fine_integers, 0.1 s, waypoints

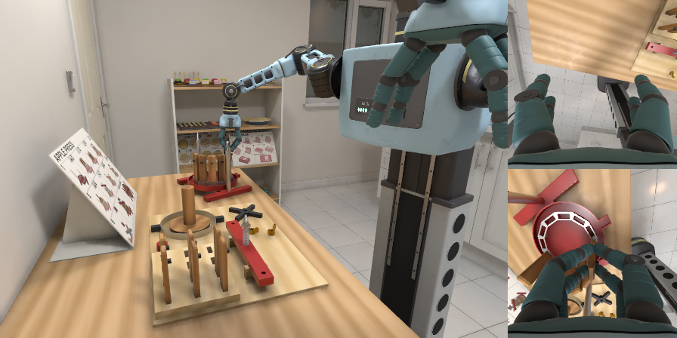R 200 -626 942, 4 -1 -100, -91 41 -4, 0, tips 19 -5 131, 19 9 130, -19 10 132, -19 -12 132. L 409 290 1167, 0 0 -100, 0 -100 0, 112, tips 19 66 131, 19 -66 131, -19 -66 131, -19 66 131. Base. Camera 744 470 1212, -49 -82 -28, -86 51 0
19981,-62594,94166,-16924,26123,-532,0,1857,-451,13073,1857,857,13020,-1857,956,13166,-1857,-1246,13190,40943,29047,116697,-31400,6,22,11170,1857,6610,13105,1857,-6606,13105,-1857,-6606,13105,-1857,6611,13103,0,0,0

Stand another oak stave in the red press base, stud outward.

20037,-62572,92950,-16924,26122,-537,0,1857,-240,12903,1857,496,12861,-1857,150,12855,-1857,-472,12928,40908,29089,116703,-31407,6,2,11170,1857,6610,13104,1857,-6606,13105,-1857,-6606,13105,-1857,6614,13101,54,46,5
